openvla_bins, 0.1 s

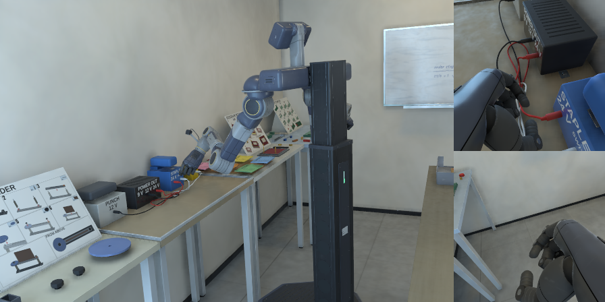R 660 -139 2578, -31 60 74, 85 -16 49, 10, tips 17 29 106, 18 65 108, 6 43 74, -10 40 66, -21 39 59. L -214 113 2144, -39 78 49, 38 -34 86, 9, tips 17 -30 106, 18 -65 108, 7 -43 71, -10 -41 62, -22 -40 56. Base. Camera 610, -7 -98 -20

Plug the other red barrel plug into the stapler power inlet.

128 128 128 128 128 128 26 128 128 128 128 128 128 128 128 128 128 128 128 128 128 128 138 117 121 132 127 132 26 128 128 128 128 128 128 128 128 128 128 128 129 128 128 128 128 128 128
